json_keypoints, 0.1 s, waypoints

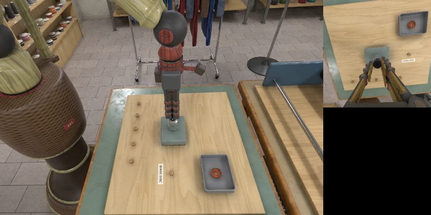R 667 99 135, 0 0 -100, 37 -93 0, 25. Camera 864 -331 623, -34 62 -71, 90 43 -6
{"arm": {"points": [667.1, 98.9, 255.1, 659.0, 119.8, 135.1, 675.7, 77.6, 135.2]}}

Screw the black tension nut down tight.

{"arm": {"points": [667.3, 98.7, 255.3, 656.7, 124.8, 135.3, 678.0, 72.4, 135.4]}}
